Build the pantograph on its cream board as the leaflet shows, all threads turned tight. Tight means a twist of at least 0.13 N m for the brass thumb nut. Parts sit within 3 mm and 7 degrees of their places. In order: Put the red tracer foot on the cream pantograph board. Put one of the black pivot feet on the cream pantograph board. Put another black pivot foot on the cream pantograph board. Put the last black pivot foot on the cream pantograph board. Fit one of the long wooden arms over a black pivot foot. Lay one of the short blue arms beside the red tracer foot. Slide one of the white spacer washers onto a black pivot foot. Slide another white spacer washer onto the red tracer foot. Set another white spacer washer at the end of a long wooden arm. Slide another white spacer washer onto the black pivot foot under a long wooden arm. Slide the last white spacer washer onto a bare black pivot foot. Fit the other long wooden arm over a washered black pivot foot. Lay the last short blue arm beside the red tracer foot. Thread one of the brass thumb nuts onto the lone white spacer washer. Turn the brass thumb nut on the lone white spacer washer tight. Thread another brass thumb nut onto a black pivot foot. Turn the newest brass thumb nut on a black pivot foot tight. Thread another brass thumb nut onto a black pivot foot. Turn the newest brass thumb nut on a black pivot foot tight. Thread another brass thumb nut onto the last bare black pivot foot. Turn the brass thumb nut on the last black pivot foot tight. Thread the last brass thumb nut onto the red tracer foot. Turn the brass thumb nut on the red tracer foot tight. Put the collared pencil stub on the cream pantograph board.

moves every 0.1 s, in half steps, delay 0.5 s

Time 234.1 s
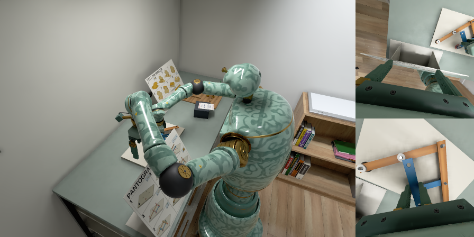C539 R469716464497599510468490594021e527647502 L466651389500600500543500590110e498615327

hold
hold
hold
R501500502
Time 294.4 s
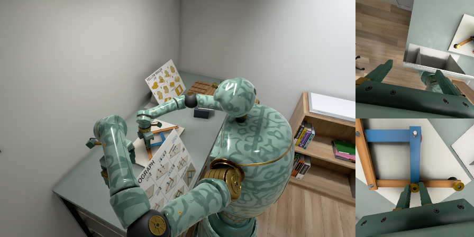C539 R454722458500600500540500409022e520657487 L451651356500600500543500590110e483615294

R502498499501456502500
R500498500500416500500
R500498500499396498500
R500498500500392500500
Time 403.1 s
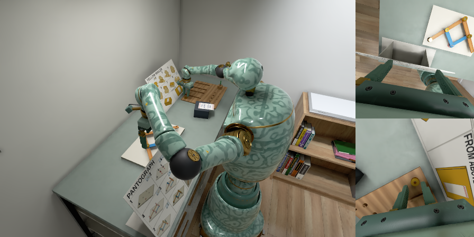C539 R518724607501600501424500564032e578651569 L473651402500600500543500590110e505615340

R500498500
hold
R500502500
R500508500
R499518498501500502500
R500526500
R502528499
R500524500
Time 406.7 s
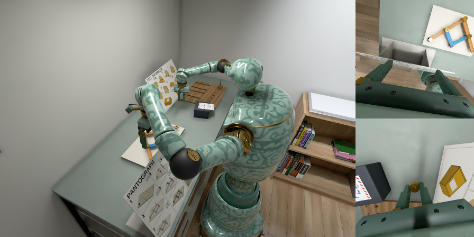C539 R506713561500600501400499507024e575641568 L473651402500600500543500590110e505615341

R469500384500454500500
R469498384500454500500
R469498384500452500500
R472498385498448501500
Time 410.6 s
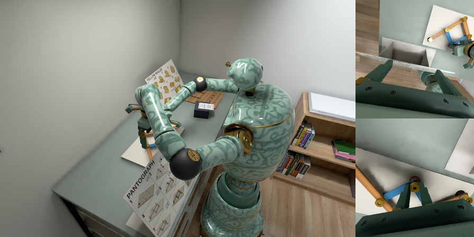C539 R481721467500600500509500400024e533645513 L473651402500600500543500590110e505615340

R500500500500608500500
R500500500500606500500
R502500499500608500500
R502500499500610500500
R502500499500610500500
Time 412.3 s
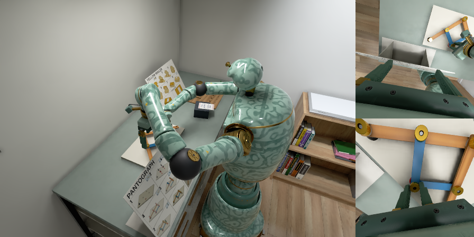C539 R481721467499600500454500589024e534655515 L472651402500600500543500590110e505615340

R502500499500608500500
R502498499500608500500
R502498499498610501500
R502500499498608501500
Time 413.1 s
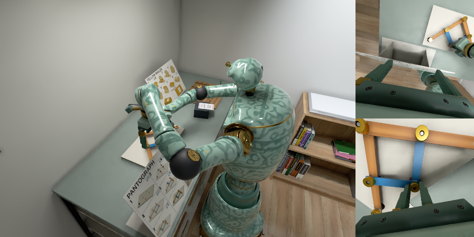C539 R481721467499600500588500547024e536662515 L472651402500600500543500590110e505615340

R502498499500608500500
R500498500500604500500
R500498500500578500500
R500498500500548500510
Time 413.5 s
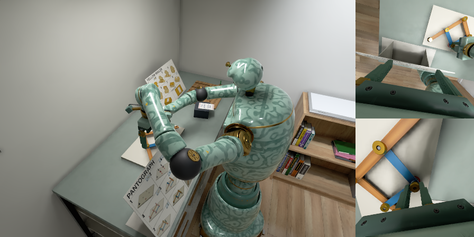C539 R481721467500600500596500471024e536663514 L472651402500600500543500590110e505615340

R500498500501524502507
hold
R503500501
R503500501498492501500
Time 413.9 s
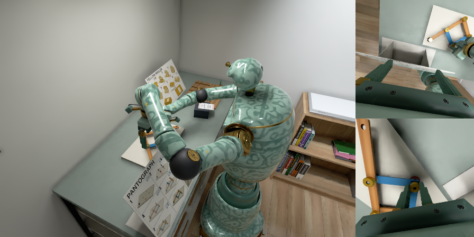C539 R481721467500600500550500414024e536666513 L472651402500600500543500590110e505615340

R502500499500456500500
R502500499500416500500
R500500500500396500500
R500500500500390500500
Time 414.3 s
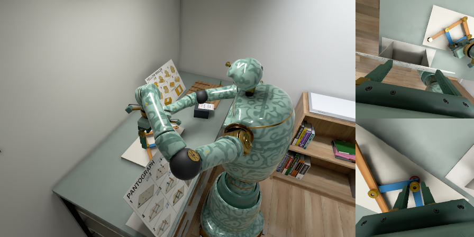C539 R481721467499600501536501407031e536667513 L472651402500600500543500590110e505615340

R500498500500390500500
R502498499500392500500
R502500499500394500500
R500500500500392500500
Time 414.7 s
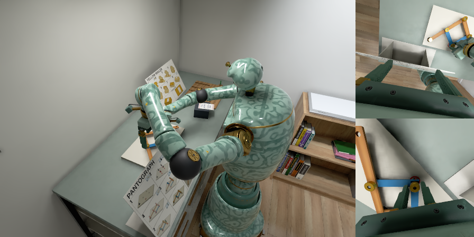C539 R481721467499600500570501428031e536664514 L472651402500600500543500590110e505615340

R500498500500392500500
R502498499500392500500
R502498499500392500500
R502498499500392500500
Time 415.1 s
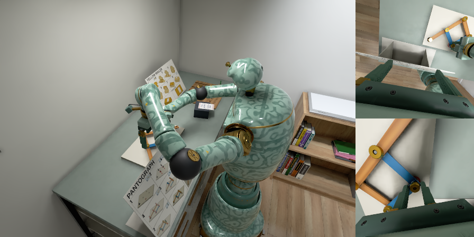C539 R481721467499600500600501499031e535659515 L472651402500600500543500590110e505615340

R500498500500392500500
R500498500500392500500
R500500500500392500500
R500500500498392501500
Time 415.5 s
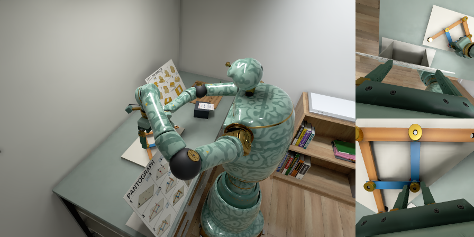C539 R481722467500600500571500570031e534655515 L472651402500600500543500590110e505615340

R502498499498394501500
R503498501500392500500
R501498502501390502500
R500500500500392500500
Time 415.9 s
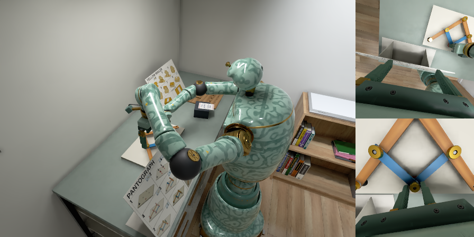C539 R481721467500600500501500600031e534652514 L472651402500600500543500590110e505615340

R500498500500392500500
R502498499500392500500
R502500499500392500500e500498500
R502500499500390500500
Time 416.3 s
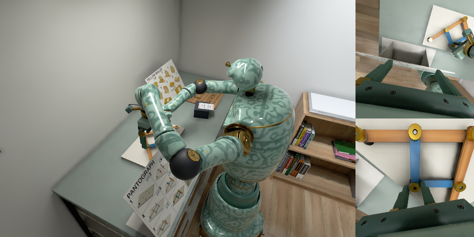C539 R481721467500600500430500571031e533649514 L472651402500600500543500590110e505615340

R502498499500392500500
R500498500500392500500
R500498500500392500500
R500500500500398500500
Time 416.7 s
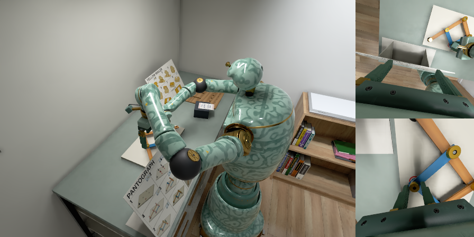C539 R481721467500600500400500501031e533647514 L472651402500600500543500590110e505615341

R502498499500436500500
R502498499500474500500
hold
R501500502500502500485
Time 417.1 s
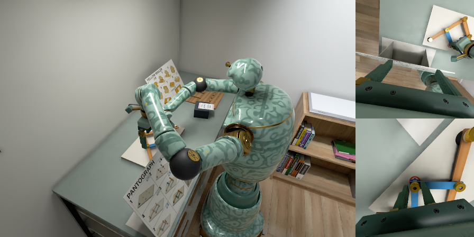C539 R481721467500600500428500430031e533645513 L472651402500600500543500590110e505615341

R501500502500502500500
hold
hold
hold
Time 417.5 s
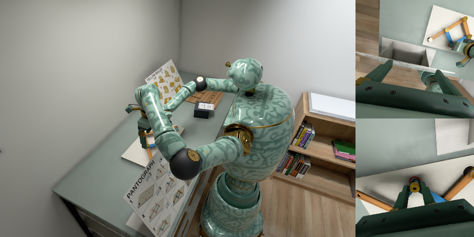C539 R481721467500600500461500408031e533644513 L472651402500600500543500590110e505615341

hold
hold
hold
hold
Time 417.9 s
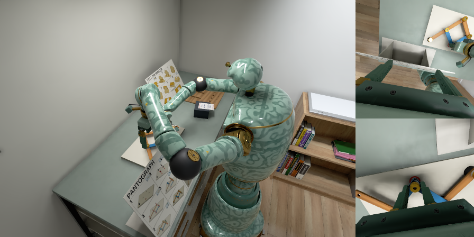C539 R481721467500600500460500408031e533645513 L472651402500600500543500590110e505615341

hold
R502498499500546500500
R502498499500592500500
R502500499500612500500
R500500500500614500500
R500498500500614500500
R500498500500614500500e504516507
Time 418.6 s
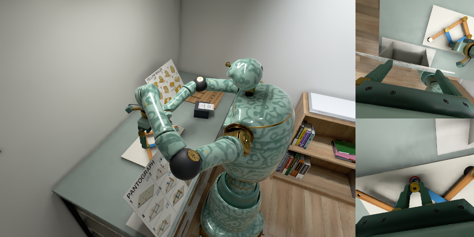C539 R481721467500600500449500414024e533645513 L472651402500600500543500590110e505615341

R500498500500614500500
R500498500500614500500
R502498499501614502500
R502500499501614502500
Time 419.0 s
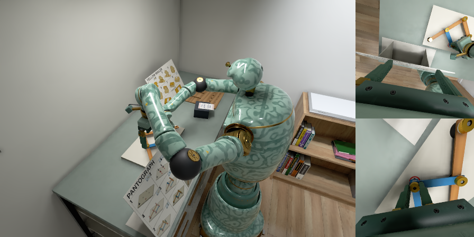C539 R481721467500600500402500478024e533646513 L473651402500600500543500590110e505615341

R500498500500614500500
R500498500500614500500
R500498500500614500500
R500498500500616500500
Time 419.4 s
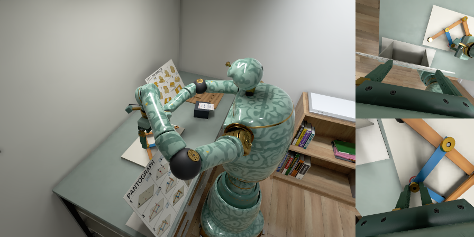C539 R481721467500600500418500557024e534649514 L472651402500600500543500590110e505615340

R500498500500616500500
R502498499500614500500e503520503
R502500499500614500500
R502500499500616500500
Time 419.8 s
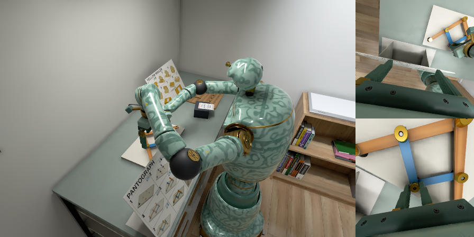C539 R481722467500600500485500599024e534652514 L472651402500600500543500590110e505615340

R502498499500616500500
R502498499500614500500
R502500499499614498500
R502500499499614498500
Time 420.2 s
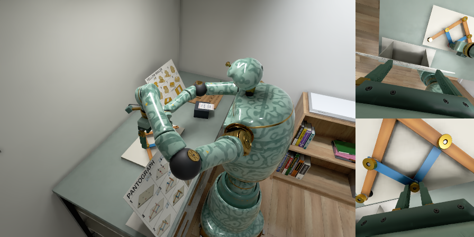C539 R481722467500600500563501578024e534655515 L472651402500600500543500590110e505614340

R502498499500616500500
R502498499500614500500e505526496
R502500499499614498500
R502500499499608498500
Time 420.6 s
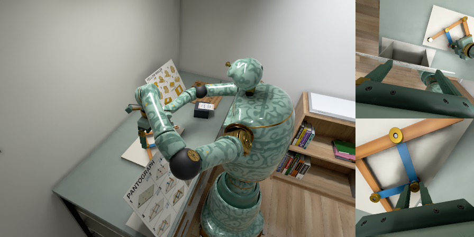C539 R481722467499600500600501506024e535659515 L472651402500600500543500590110e505615340

R502498499500580500500
R502498499498548501510
R502498499498524501507
hold
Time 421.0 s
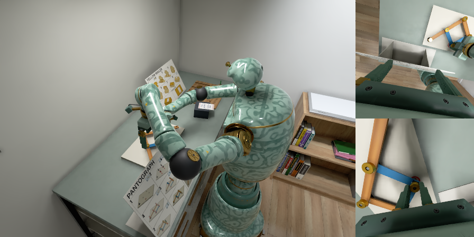C539 R481722467500600500571501430024e536664514 L472651402500600500543500590110e505614340

hold
R500500500500492500500
R501500502500456500500
R500500500500416500500
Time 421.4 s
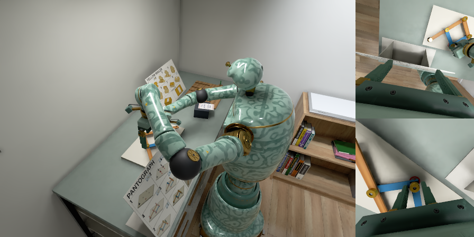C539 R481721467499600500537500407031e536666514 L472651402500600500543500590110e505614340

R502498499500396500500
R500498500500392500500
R500498500500392500500
R502498499500392500500
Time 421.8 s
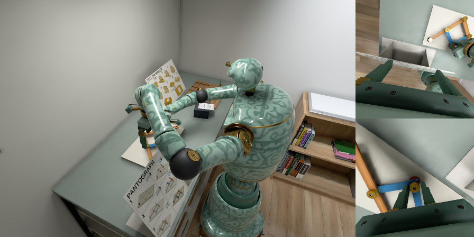C539 R481722467499600500548500412031e536665514 L472651402500600500543500590110e505615340

R502498499500392500500
R501500502500392500500
R500498500501392502500
R502498499500392500500
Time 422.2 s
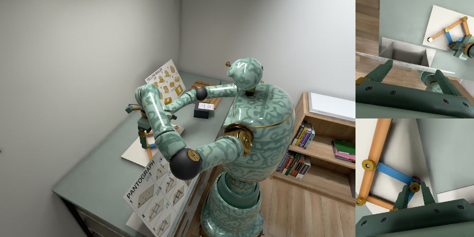C539 R481722467500600500595500469031e535661514 L472651402500600500543500590110e505614340

R502498499500392500500
R500500500500390500500
R500498500500392500500e501492502
R502498499500392500500
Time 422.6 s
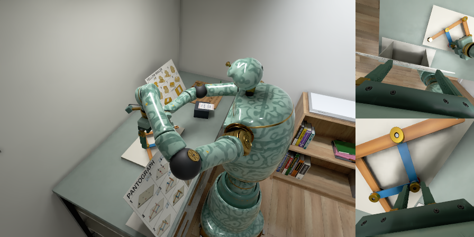C539 R481722467500600500589500546031e534656515 L472651402500600500543500590110e505614340

R502500499500392500500
R500498500500392500500
R500498500500392500500
R500500500500392500500
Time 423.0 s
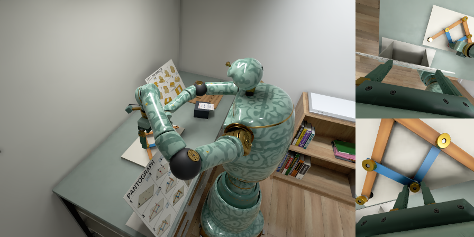C539 R481722467500600500530500595031e534653514 L472651402500600500543500590110e505615340

R502498499500392500500
R503498501500392500500
R502498499500392500500
R500498500500392500500
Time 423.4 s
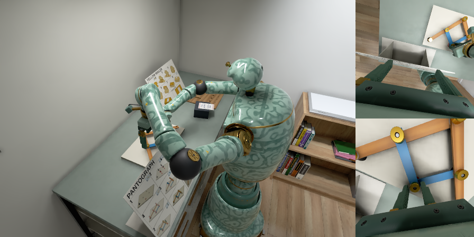C539 R481722467500600500454500589031e534651514 L472651402500600500543500590110e505615340

R500500500500392500500
R502500499499392498500
R502498499499392498500
R500498500500390500500
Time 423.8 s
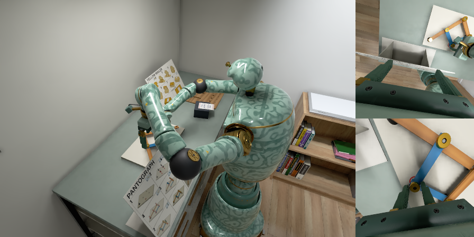C539 R481722467499600500405499530031e533648514 L472651402500600500543500590110e505615340

R500498500500392500500
R503500501500400500500
R501500502500434500500
R500498500
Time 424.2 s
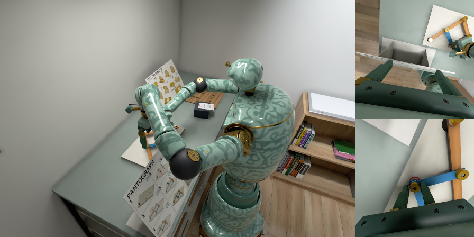C539 R481722467500600500411500454031e533646513 L472651402500600500543500590110e505615340

hold
R502498499500500500485
hold
hold
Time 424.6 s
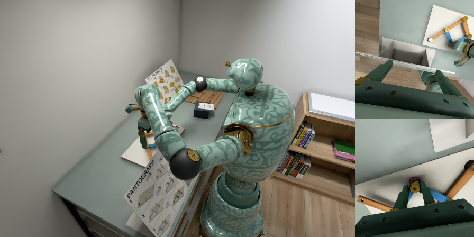C539 R481722467500600500459500409031e533644512 L472651402500600500543500590110e505615340

hold
hold
hold
R500500500500546500490
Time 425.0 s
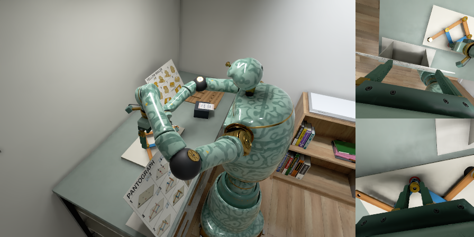C539 R481722467500600500460500408024e533644512 L472651402500600500543500590110e505615340

R500500500500592500500e502514506
R500500500500614500500
R501500502500614500500
R501500502500614500500
R501500502500614500500
R503500501500614500500
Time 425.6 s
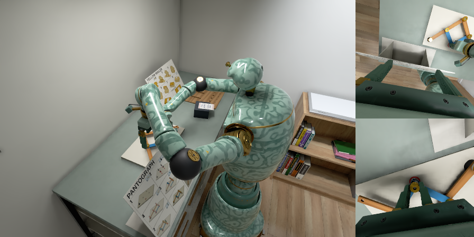C539 R481722467500600500433500426024e533645513 L473651402500600500543500590110e505615340

R502500499500614500500
R502500499502614499500
R502500499502614499500
R502500499500614500500
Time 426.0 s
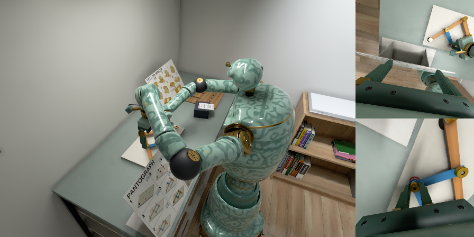C539 R481722467500600499400500499024e533647514 L472651402500600500543500590110e505615340

R503500501500614500500e504520505
R503500501500614500500
R502500499500614500500
R502500499500614500500
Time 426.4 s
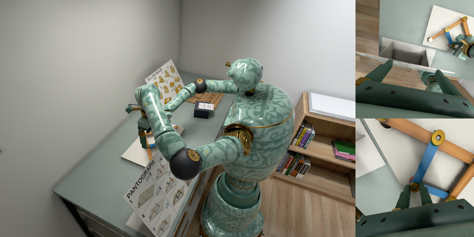C539 R481722467500600500431500573024e533649514 L472651402500600500543500590110e505615341

R502500499500614500500
R502500499499616498500
R502500499497614499500
R502500499500616500500
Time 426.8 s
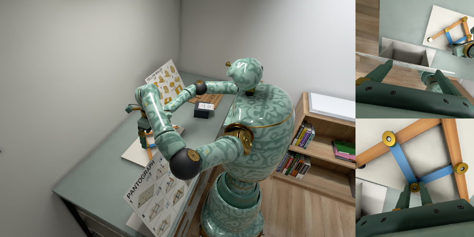C539 R481722467499600500507500600024e534653515 L472651402500600500543500590110e505614340

R502500499500616500500
R502500499500612500500
R502500499500614500500e504526501
R502500499500614500500
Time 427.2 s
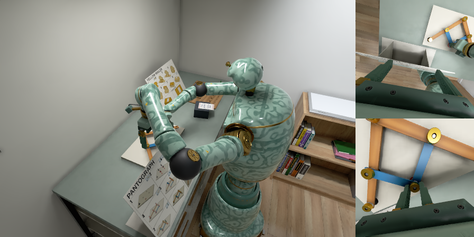C539 R481722467500600500578500563024e534656515 L472651402500600500543500590110e505614340

R500500500498616501500
R500500500498614501500
R500500500500608500500
R500500500500582500500
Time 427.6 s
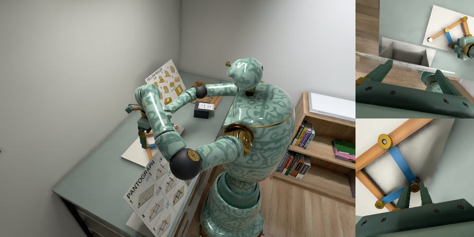C539 R481722467499600500599501485024e535659515 L472651402500600500543500590110e505615340

R500500500500550500510
R500500500500522500507
hold
hold
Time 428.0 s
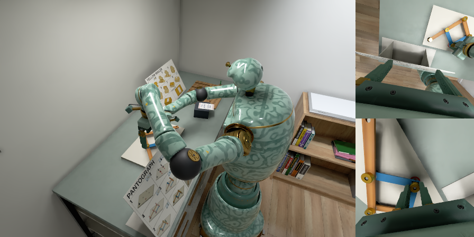C539 R481722467500600500557500418024e536664514 L473651402500600500543500590110e505615340

R502498499498494501500
R502498499498458501500
R500498500500416500500
R500498500501394502500
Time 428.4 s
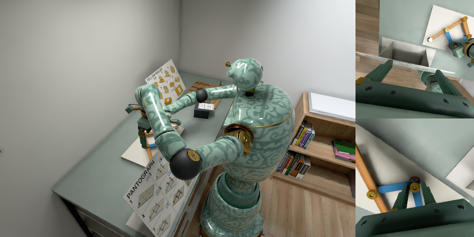C539 R481722467500600500536500407031e536665514 L472651402500600500543500590110e505615341

R502500499500392500500
R503500501500392500500
R502498499500392500500
R500498500500392500500
